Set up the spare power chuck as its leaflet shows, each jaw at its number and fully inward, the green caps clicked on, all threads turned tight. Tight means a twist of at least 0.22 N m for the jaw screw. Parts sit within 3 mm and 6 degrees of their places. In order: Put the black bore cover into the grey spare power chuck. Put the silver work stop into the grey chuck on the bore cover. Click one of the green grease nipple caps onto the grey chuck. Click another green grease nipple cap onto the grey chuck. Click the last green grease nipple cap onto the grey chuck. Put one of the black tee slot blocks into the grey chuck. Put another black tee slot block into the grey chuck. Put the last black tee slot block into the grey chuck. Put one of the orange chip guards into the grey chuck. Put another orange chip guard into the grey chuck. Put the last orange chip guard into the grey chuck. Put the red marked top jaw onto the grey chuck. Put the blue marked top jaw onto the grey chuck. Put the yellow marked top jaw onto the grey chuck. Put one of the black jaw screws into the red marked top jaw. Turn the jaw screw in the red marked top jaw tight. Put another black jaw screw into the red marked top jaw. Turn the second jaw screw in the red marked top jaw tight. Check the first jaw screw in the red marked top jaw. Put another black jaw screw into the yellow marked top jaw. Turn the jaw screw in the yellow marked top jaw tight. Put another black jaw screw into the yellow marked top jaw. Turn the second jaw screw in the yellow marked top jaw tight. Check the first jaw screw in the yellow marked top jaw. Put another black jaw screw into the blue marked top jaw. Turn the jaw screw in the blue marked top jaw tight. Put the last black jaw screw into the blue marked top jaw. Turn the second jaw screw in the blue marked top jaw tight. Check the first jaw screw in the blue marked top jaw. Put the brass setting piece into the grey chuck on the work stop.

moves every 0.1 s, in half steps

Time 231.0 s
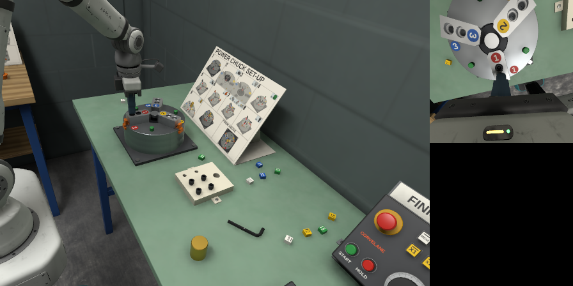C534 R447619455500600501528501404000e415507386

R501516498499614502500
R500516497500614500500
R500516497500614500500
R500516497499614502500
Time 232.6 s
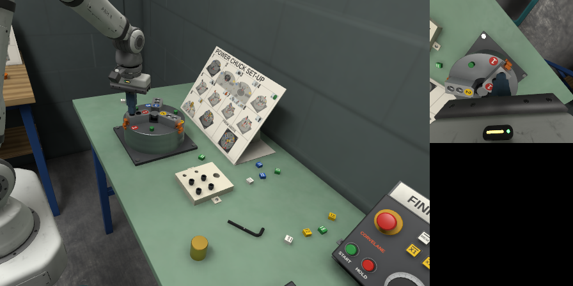C534 R447618455500600500400500507000e415507386

R498498499500394500500
R500500500500390500500
R500500500500388500500
R500500500500388500500
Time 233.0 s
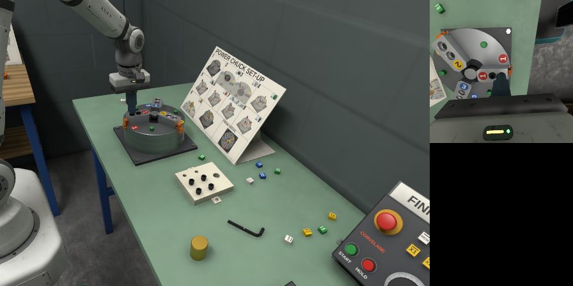C534 R447618455500600500426500432000e415507386

R500500500500390500500
R500500500500390500500
R500500500500388500500
R500500500500388500500
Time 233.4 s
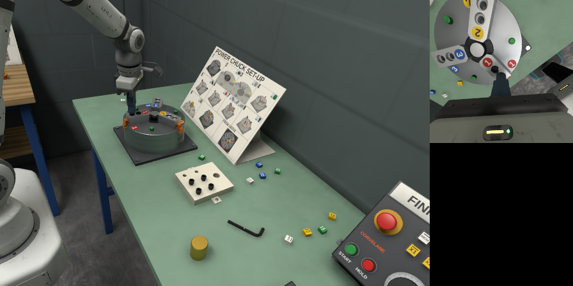C534 R447618455500600500501500400000e415507386

R501500498500390500500
R500500497500390500500
R498500499500390500500
R499500502501388498500
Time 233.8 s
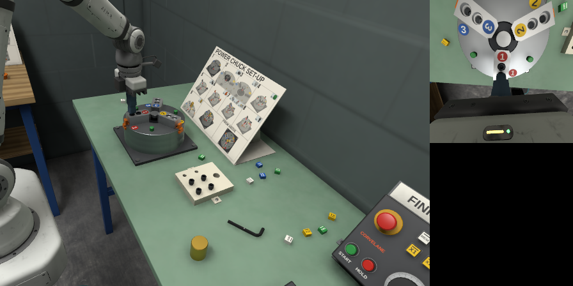C534 R447618455499600500574500433000e415507386

R500500500501388498500
R500500500498390499500
R500500500498390499500
R500500500500388500500
